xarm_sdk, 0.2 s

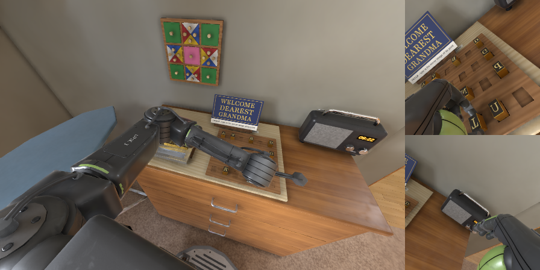R 437 -307 352, 0 0 -100, 100 0 0, 96, tips 15 -12 123, 21 106 124, 4 106 125, -13 107 122, -28 104 102. L 423 -20 41, 0 0 -100, -99 -13 0, 10, tips 15 -29 124, 15 -64 125, 6 -44 71, -10 -40 62, -21 -39 56. Base. Head 24 45. Camera 98 30 534, 65 28 -71, 40 -92 0
right.set_servo_cartesian([436.5, -307.4, 352.1, -179.8, -0.1, 90.0])
right.set_gripper_position(850)
right.move_thumb(14.9, -12.0, 123.1)
right.move_index(21.1, 105.6, 124.2)
right.move_middle(3.9, 106.3, 125.3)
right.move_ring(-12.6, 106.7, 121.6)
right.move_little(-28.1, 104.4, 102.2)
left.set_servo_cartesian([423.4, -19.7, 41.3, 180.0, -0.1, -82.8])
left.set_gripper_position(88)
left.move_thumb(15.1, -28.8, 123.9)
left.move_index(15.3, -63.6, 125.2)
left.move_middle(6.3, -43.8, 70.6)
left.move_ring(-9.7, -40.2, 62.4)
left.move_little(-20.7, -39.3, 56.3)
base.move(0.0, 0.0, 0.0)
head.move(23.5, 44.9)

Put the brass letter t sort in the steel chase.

right.set_servo_cartesian([436.2, -307.4, 352.3, -179.9, 0.0, 90.0])
left.set_servo_cartesian([423.1, -20.1, 47.2, 179.9, -0.1, -82.8])
left.set_gripper_position(0)
left.move_thumb(16.0, -44.2, 119.2)
left.move_index(18.1, -45.8, 119.4)
left.move_middle(6.3, -43.8, 67.6)
left.move_ring(-9.7, -40.1, 60.2)
left.move_little(-20.2, -40.0, 54.9)
base.move(0.0, -0.2, 0.0)
